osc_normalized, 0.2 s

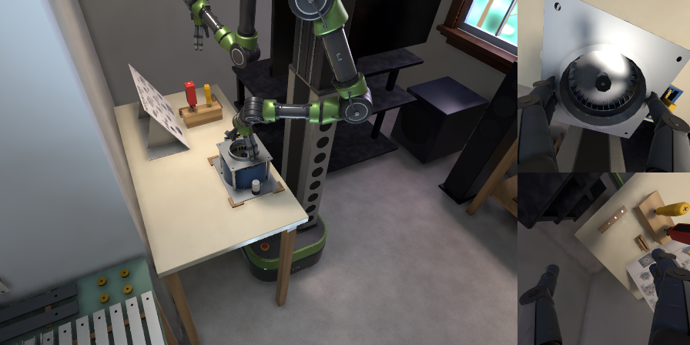R 179 -577 1122, 0 1 -100, 57 82 1, 126, tips 0 -75 145, 12 74 146, -12 75 146. L 230 67 950, 0 0 -100, 25 -97 0, 122, tips 0 69 146, 12 -69 147, -12 -70 147. Base. Camera 604 1048 1867, -29 -64 -71, -91 41 1

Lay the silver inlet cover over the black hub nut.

[0.000, 0.000, 0.000, 0.000, 0.000, 0.000, -1.00, 0.000, 0.000, 0.000, 0.000, 0.000, 0.000, 0.000, 0.000, 0.000, -0.003, 0.001, -0.017, 0.000, 0.000, 0.000, -0.69, 0.000, 0.000, 0.000, 0.000, 0.000, 0.000, 0.000, 0.000, 0.000, 0.000, 0.000, 0.000]
